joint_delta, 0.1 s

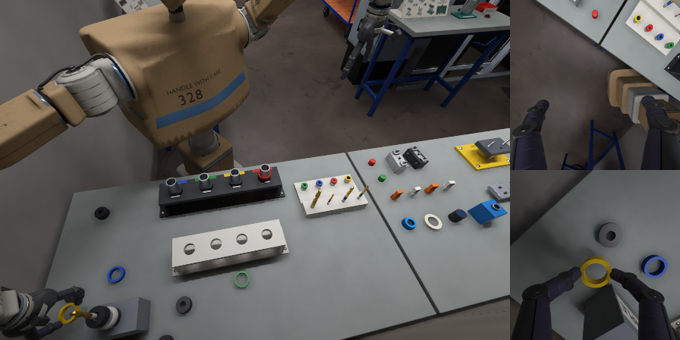R joints 104 83 -118 74 -78 7 -25, 257 -633 58, -4 2 -100, -26 96 3, 37, tips 0 -26 146, 0 28 146. L joints 137 -10 107 90 84 45 -75, 367 420 334, 0 0 -100, 0 -100 0, 126, tips 0 75 146, 0 -74 147. Torso joints 547. Base. Camera 621 -352 738, -39 44 -81, 73 69 2

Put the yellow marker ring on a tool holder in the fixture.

R523481493517434521556485t500517495i500474491 B500500500
